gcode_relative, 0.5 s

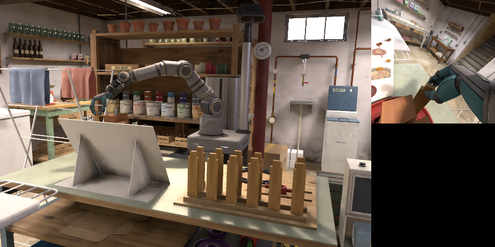R 501 -433 251, 32 8 -94, 54 -84 12, 8, tips 12 29 104, 20 50 105, 6 50 105. Base. Camera 1742 509 461, -92 -36 -17, -37 93 1

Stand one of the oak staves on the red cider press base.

G91 G1 X0.0 Y-0.1 Z-2.1 A0.0 B0.0 C0.0 S16.7
M100 (thumb) -0.2 -6.0 0.8
M100 (index) 0.5 4.8 0.5
M100 (middle) 0.2 4.6 0.7
